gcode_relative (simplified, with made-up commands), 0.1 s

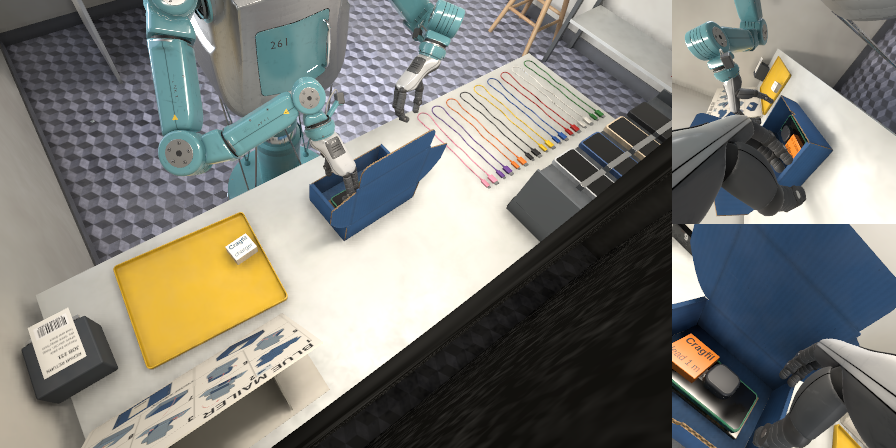R 464 -76 116, 1 0 -100, 100 4 1, 66, tips 15 6 125, 21 87 125, 4 87 126. L 393 189 151, 31 1 -95, -13 99 -3, 30, tips 15 -24 124, 21 -69 125, 4 -70 125. Base. Camera 892 -429 890, -38 32 -87, 56 83 6

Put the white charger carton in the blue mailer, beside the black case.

T1 G91 G1 X-3.6 Y-24.9 Z-0.3 A0.0 B0.0 C0.0 S65.8
T2 G91 G1 X0.0 Y0.0 Z0.0 A0.0 B0.0 C0.0 S30.5
